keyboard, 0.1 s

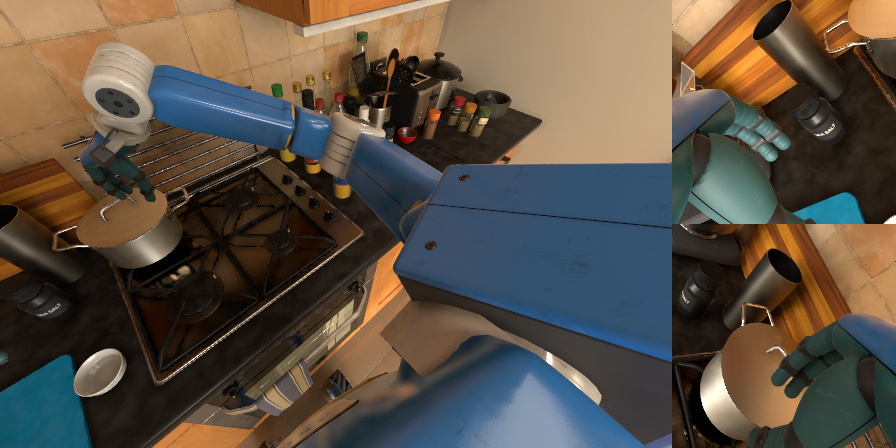R -374 338 353, 0 100 0, -98 0 19, 40, tips 15 19 125, 21 74 125, 4 74 126. L -511 398 112, 0 100 0, 83 1 -56, 72, tips 15 -3 125, 21 -91 125, 4 -90 125. Base. Camera 591, 0 77 64, 100 0 0

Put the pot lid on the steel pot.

-
